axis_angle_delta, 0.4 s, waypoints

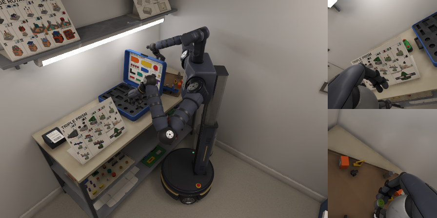R 291 -658 208, 4 14 -99, -75 -64 -13, 11, tips 15 34 123, 23 60 125, 6 59 125, -10 41 57, -22 42 52. L 438 202 388, -1 0 -100, -94 34 1, 21, tips 15 -29 125, 24 -65 125, 7 -65 125, -10 -41 66, -21 -39 60. Base. Camera 297 1220 1192, -3 -77 -64, -100 1 2

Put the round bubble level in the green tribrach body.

right position: 2.9 3.3 6.8; rotation: -0.17 -0.37 0.92 16.3; gripper: 0.0; thumb: 0.1 2.3 -0.9; index: -0.3 -1.4 -0.6; middle: 0.0 -1.2 -0.6; ring: -0.1 0.2 -0.1; little: 0.0 0.1 0.0
left position: 0.0 0.0 0.0; gripper: 2.2; thumb: 0.0 0.0 0.0; index: 0.0 0.0 0.0; middle: 0.0 0.0 0.0; little: -0.1 0.0 -0.1
base: 0.0 0.0 0.0
